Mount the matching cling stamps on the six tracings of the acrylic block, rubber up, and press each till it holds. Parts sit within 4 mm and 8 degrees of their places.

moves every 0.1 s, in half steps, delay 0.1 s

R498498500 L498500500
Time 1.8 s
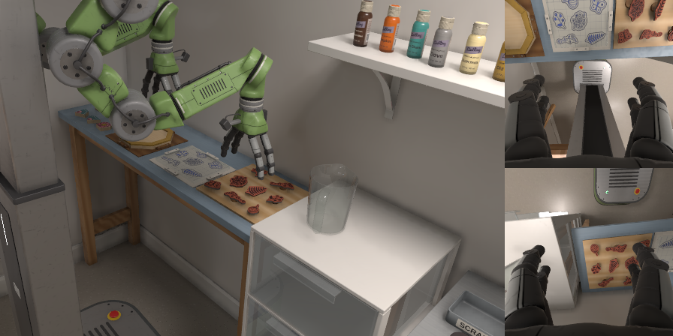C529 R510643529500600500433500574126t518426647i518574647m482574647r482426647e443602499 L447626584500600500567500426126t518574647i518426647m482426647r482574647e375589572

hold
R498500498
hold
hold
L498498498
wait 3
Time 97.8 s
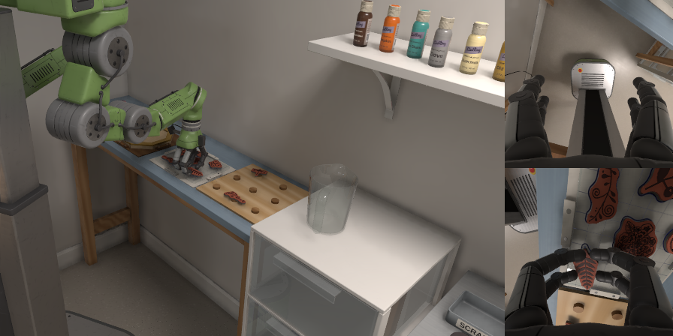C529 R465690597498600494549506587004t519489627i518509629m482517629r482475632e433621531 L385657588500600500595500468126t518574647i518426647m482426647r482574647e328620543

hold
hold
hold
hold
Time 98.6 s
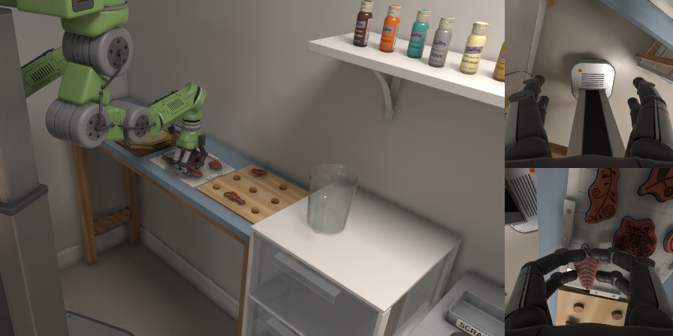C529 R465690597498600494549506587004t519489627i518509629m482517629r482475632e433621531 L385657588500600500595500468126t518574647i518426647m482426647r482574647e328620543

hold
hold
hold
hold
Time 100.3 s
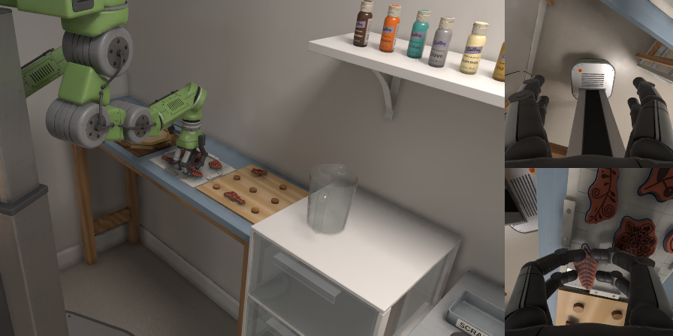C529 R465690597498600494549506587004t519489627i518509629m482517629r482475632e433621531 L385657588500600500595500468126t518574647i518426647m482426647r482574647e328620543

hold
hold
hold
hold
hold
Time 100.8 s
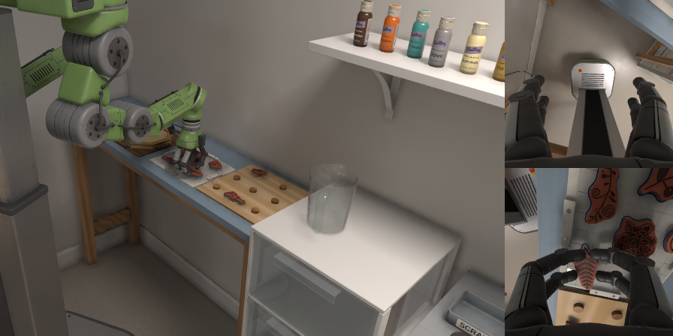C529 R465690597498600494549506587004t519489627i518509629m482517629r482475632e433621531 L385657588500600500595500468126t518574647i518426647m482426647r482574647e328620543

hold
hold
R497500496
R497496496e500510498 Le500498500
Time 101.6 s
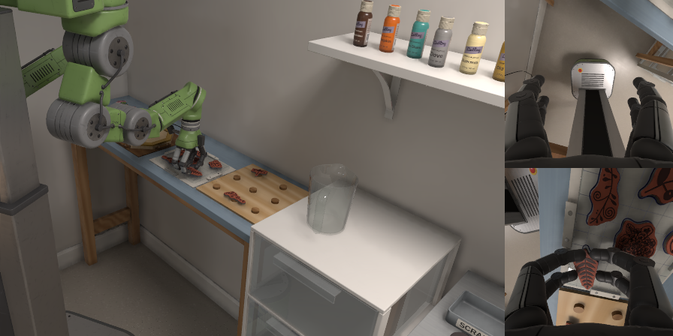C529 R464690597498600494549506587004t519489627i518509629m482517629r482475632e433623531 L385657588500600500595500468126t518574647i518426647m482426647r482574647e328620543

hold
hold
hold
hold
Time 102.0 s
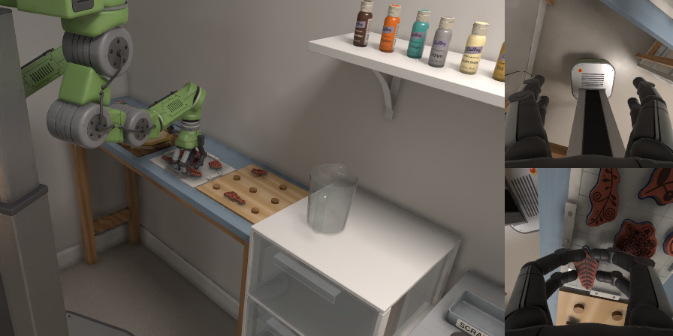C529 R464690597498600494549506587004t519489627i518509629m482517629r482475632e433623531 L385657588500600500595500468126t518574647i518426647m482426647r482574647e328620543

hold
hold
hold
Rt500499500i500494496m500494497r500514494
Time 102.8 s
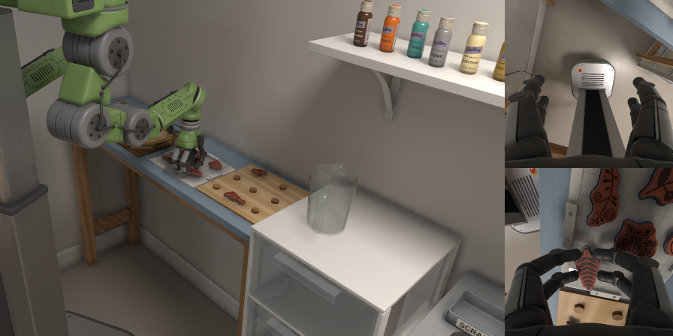C529 R464690597498600494549506587020t519480630i518516630m482521630r482477630e432623531 L385657588500600500595500468126t518574647i518426647m482426647r482574647e328620543

R500486498m500505500
R503490493502500500500m500502500
R508498489506500499500
R512502484508500497500
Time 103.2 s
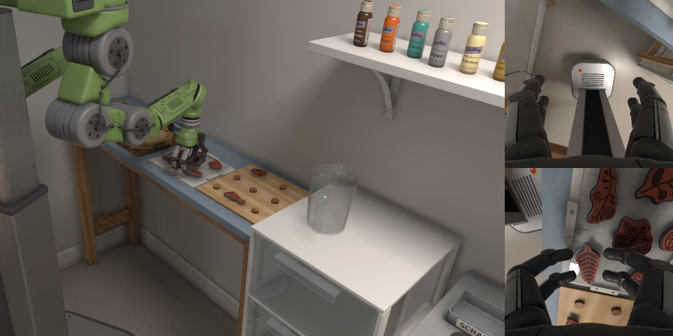C529 R465688597498600495549505587040t519472631i518527630m482528630r482473631e432623530 L385657588500600500595500468126t518574647i518426647m482426647r482574647e328620543

R512502484508500497500
R508500489
hold
hold
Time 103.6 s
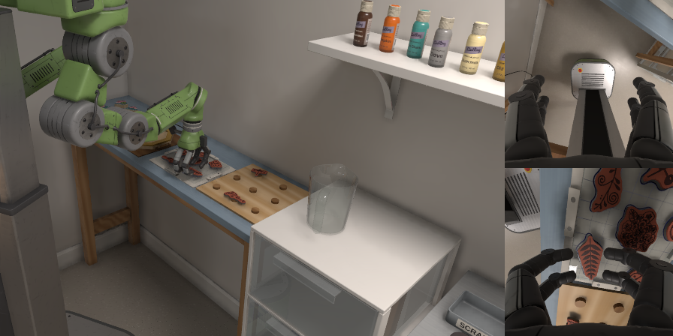C529 R467688594500600500549500587040t519472631i518528630m482528630r482473631e431624526 L385657588500600500595500468126t518574647i518426647m482426647r482574647e328620543

hold
hold
R500500500t500505500i500497500m500498500r500503500
R501502504t500510500i500492500m500492500r500509500
Rt500512500i500488500m500488500r500512500
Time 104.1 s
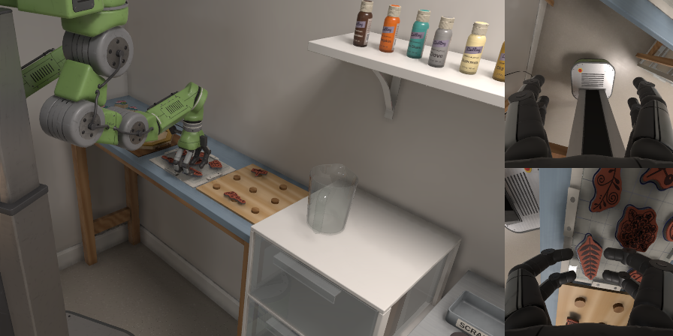C529 R467688595500600500549500587038t519473631i518527630m482527630r482473631e431624527 L385657588500600500595500468126t518574647i518426647m482426647r482574647e328620543

R500500500t500504500i500495500m500494500r500505500
Rt500498499i500498499m500498499r500503498
R500500498t500496500i500498500m500498500r500502500
Rt500501500i500496500m500496500r500504500
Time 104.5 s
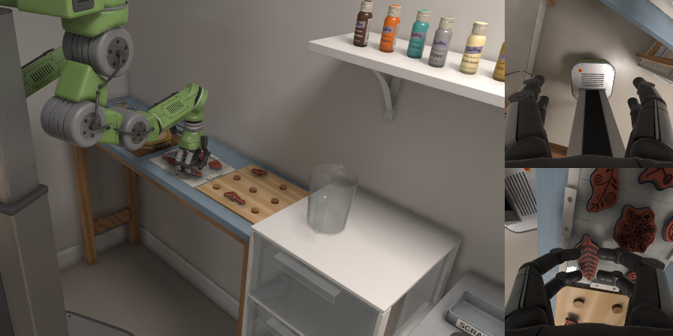C529 R467689595500600500549501587021t519481631i518519630m482519630r482482630e432624527 L385657588500600500595500468126t518574647i518426647m482426647r482574647e328620543

R498500498t500504501
R498500498t500506500i500497500r500502500
Rt500502499i500497499m500497499r500503499
R500500498t500501499i500499500m500499500r500500501
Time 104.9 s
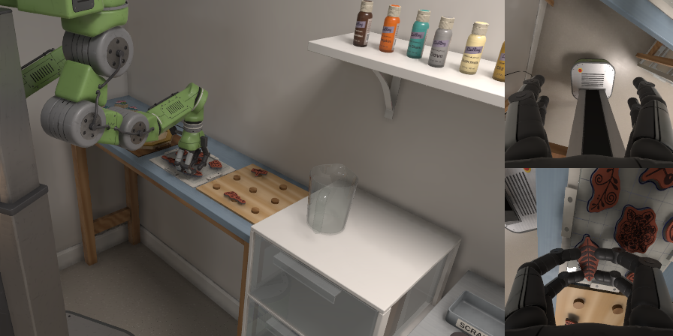C529 R467689595500600500549501587015t519484631i518515630m482515630r482486630e432624527 L385657588500600500595500468126t518574647i518426647m482426647r482574647e328620543

R500502498i500498499m500498499r500502499
R500504498t500503499i500495498m500495498r500505498
R498506498t500501501i500501501m500501501r500499500
R498504498t500500501
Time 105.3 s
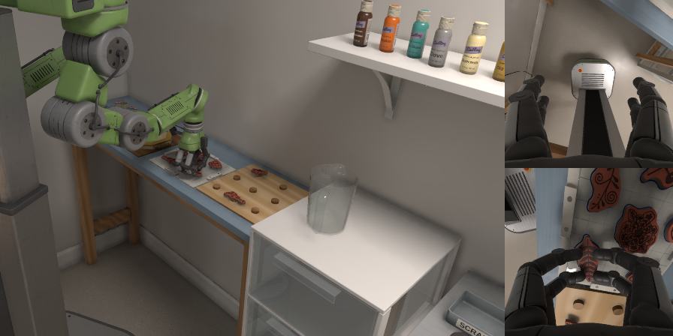C529 R467690595500600500549500587011t519485630i518512629m482512629r482488630e432624527 L385657588500600500595500468126t518574647i518426647m482426647r482574647e328620543

R498504498
R500506498r500497501
R500506498500500500500i500503501
R500504498i500503502m500503502r500497502
R500500498i500503502
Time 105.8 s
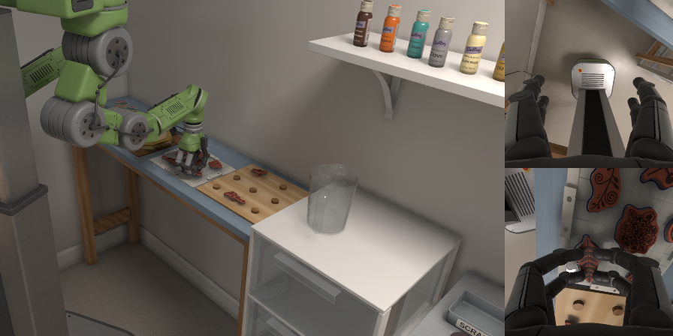C529 R467690595500600500549500587011t519486630i518513630m482513630r482487630e432624527 L385657588500600500595500468126t518574647i518426647m482426647r482574647e328620543

R498496498t499499502i500503502m500503502
R498492498
Rt500499500
Rt500500499i500499499m500499499r500501499
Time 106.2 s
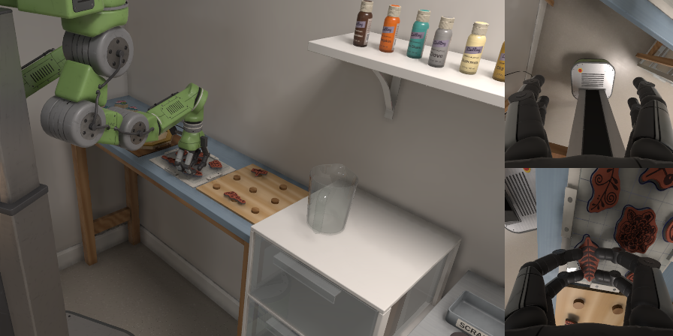C529 R467689595500600500549500587015t518485632i518516632m482516632r482484631e431624527 L385657588500600500595500468126t518574647i518426647m482426647r482574647e328620543

hold
hold
R493468497t500497500i500502500m500503500r500497500
R485434494t500492500i500508500m500508500r500492500
R474414490t500487500i500514500m500514500r500486500
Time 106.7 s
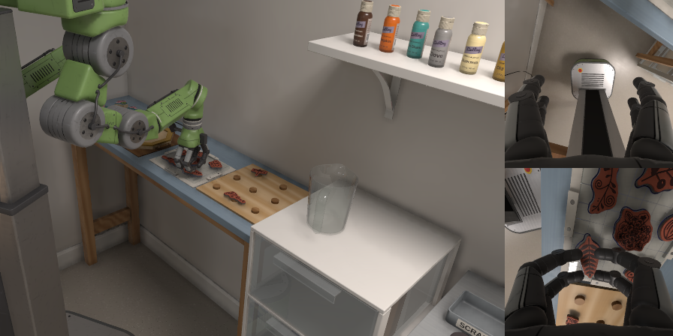C529 R467684595500600500549500587017t518483631i518516631m482516631r482484631e431623527 L385657588500600500595500468126t518574647i518426647m482426647r482574647e328620543

R467410485t500485502i500517503m500517503r500483503
R465420485t500486507i500517510m500517510r500483510
R468436487t500482515i500514514m500514514r500486514
R474462490t501484512i500516511m500516511r500484511
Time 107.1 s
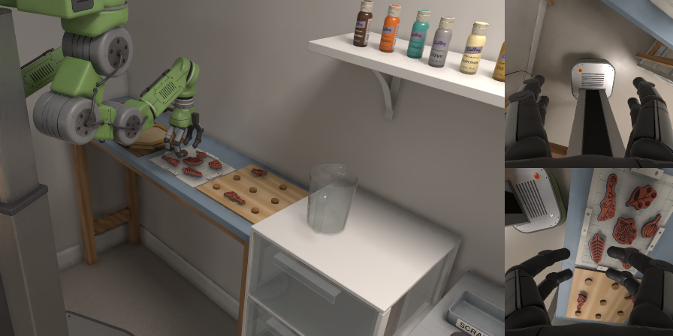C529 R460667592500600501549499587055t518465636i518536638m482536638r482464638e429619523 L385657588500600500595500468126t518574647i518426647m482426647r482574647e328620543

R481484493t501484507i500518506m500518506r500482506
R487500496t500485502i500519502m500519502r500481502
R491506497t500481500i500519500m500519500r500481500
R497506496t500481500i500518500m500518500r500482500
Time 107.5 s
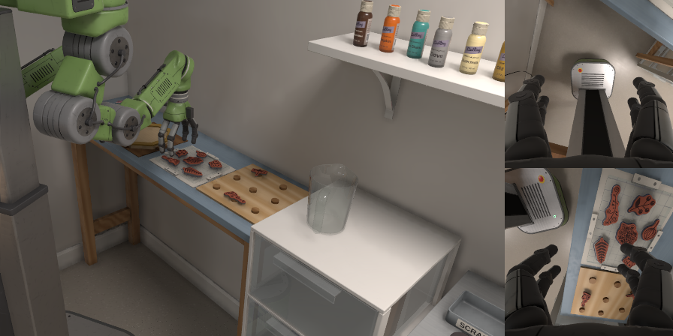C529 R456664591500600500549500587099t518443647i518558647m482558647r482442647e428619522 L385657588500600500595500468126t518574647i518426647m482426647r482574647e328620543

R500502498i500513500m500513500r500487500
Rt500493500
Rt500497499
Rt500499499
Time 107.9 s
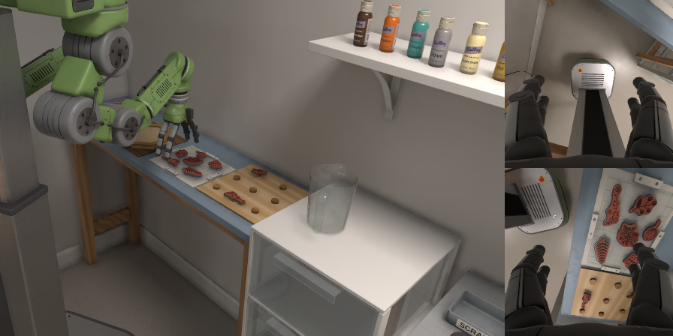C529 R456665591500600500549500587126t519426647i518574647m482574646r482426646e428620522 L385657588500600500595500468126t518574647i518426647m482426647r482574647e328620543

hold
hold
hold
hold
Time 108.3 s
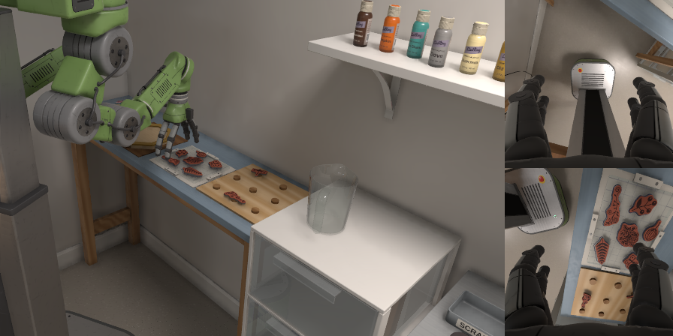C529 R456665591500600500549500587126t519426646i518574647m482574647r482426647e428620522 L385657588500600500595500468126t518574647i518426647m482426647r482574647e328620543

hold
hold
hold
hold
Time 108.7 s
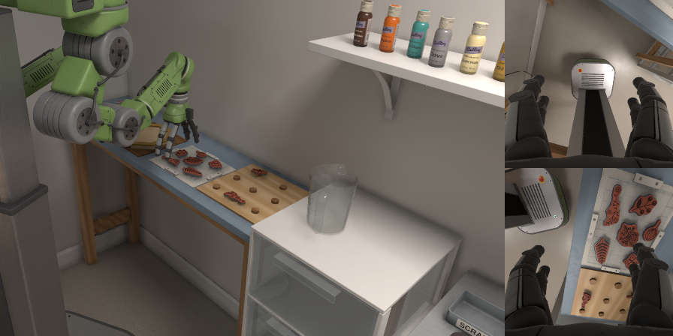C529 R456665591500600500549500587126t519426646i518574647m482574647r482426647e428620522 L385657588500600500595500468126t518574647i518426647m482426647r482574647e328620543

done
